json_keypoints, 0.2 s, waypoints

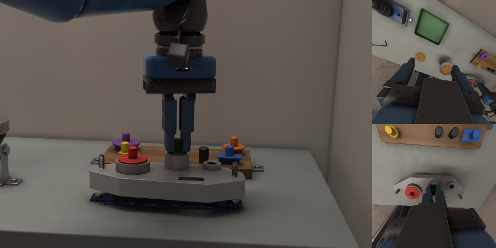R 315 -452 84, 0 0 -100, 0 -100 0, 12. L 532 -69 272, 0 0 -100, 0 -100 0, 94. Camera -465 -317 293, 96 -18 -23, -18 -98 3
{"right": {"points": [314.6, -452.2, 204.0, 314.7, -436.5, 83.9, 314.6, -468.1, 84.0]}, "left": {"points": [531.8, -69.3, 392.3, 531.6, -126.1, 272.2, 531.6, -12.1, 272.4]}}

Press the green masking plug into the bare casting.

{"right": {"points": [314.4, -451.7, 206.6, 314.4, -441.6, 86.6, 314.4, -462.1, 86.6]}, "left": {"points": [530.9, -68.0, 392.6, 530.8, -125.0, 272.6, 530.8, -11.0, 272.6]}}
